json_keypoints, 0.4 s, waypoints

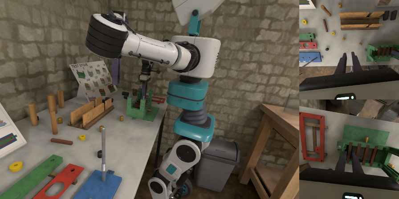R 353 -71 81, 0 0 -100, -21 98 0, 20. L 330 281 260, 0 0 -100, 33 -94 -1, 20. Base. Camera -88 821 430, 38 -86 -34, -90 -43 10
{"right": {"points": [352.6, -71.6, 201.3, 356.8, -90.8, 81.2, 348.4, -51.4, 81.4]}, "left": {"points": [329.8, 280.2, 379.7, 336.2, 261.8, 259.6, 323.0, 299.8, 259.8]}, "base": [0.0, 0.0, 0.000]}

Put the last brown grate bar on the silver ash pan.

{"right": {"points": [343.6, -121.2, 300.2, 342.5, -140.9, 180.1, 344.8, -101.1, 180.2]}, "left": {"points": [386.2, 384.9, 302.4, 392.8, 366.6, 182.3, 379.6, 404.6, 182.5]}, "base": [0.0, 0.1, 0.000]}
